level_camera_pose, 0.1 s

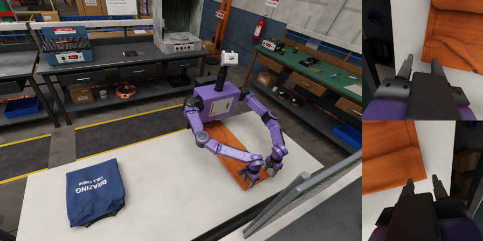R 506 1018 554, 6 99 -12, 42 -14 -90, 49. L 682 1016 636, 6 99 -13, -42 14 90, 49. Base. Camera 1909, 5 67 74, 100 -7 0
R626755388506599488542486410049 L671754409506599487458514590049 B500500500

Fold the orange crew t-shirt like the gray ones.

R627755389506599488542487410049 L670755409506599488458513590049
